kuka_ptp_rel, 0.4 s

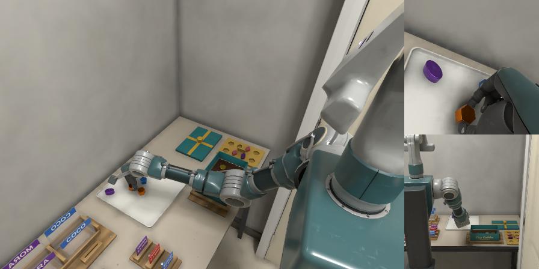R joints 31 12 -15 68 -5 -66 40, 666 -222 825, 0 0 -100, 89 -45 0, 12, tips 15 26 124, 15 63 125, 7 43 72, -10 40 64, -21 39 58. Torso joints 787. Base. Camera 170 287 1628, 29 -72 -63, -92 -40 4

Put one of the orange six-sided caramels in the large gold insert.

PTP_REL {A1 -0.65, A2 1.19, A3 1.11, A4 5.16, A5 0.84, A6 -4.55, A7 -0.76}
GRIP(0.0)
SET_middle({middle_x 0.1, middle_y 0.3, middle_z -3.7})
SET_ring({ring_x 0.1, ring_y -0.1, ring_z -3.7})
SET_little({little_x -0.4, little_y 0.0, little_z -3.1})
